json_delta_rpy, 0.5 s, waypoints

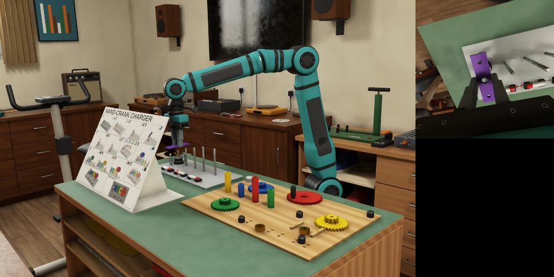R 665 -268 93, 1 1 -100, -6 100 1, 27. Camera 1468 1043 446, -58 -79 -22, -80 60 -4

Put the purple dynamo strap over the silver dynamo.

{"arm": {"position": {"x": 0.0, "y": -0.6, "z": -6.2}, "rotation": {"roll": -0.2, "pitch": -0.1, "yaw": -0.2}, "grip": 0.00}}
